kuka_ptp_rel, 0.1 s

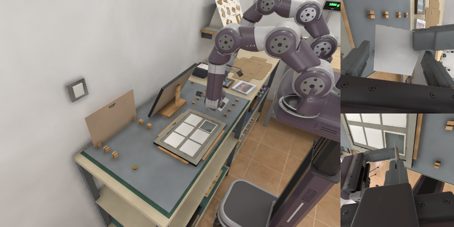R joints -10 39 29 93 70 35 -63, 430 1 172, -3 54 -84, 16 -83 -54, 1. L joints 4 50 35 97 -81 -58 -114, 405 25 143, 16 -83 -54, -25 -56 79, 92. Torso joints 917. Base. Camera 121 913 758, 44 -65 -62, -83 -56 0

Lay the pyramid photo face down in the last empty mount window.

R: GRIP(0.0)
L: PTP_REL {A1 0.08, A2 0.04, A3 -0.04, A4 -0.03, A5 -0.16, A6 -0.02, A7 0.09}
L: GRIP(73.4)
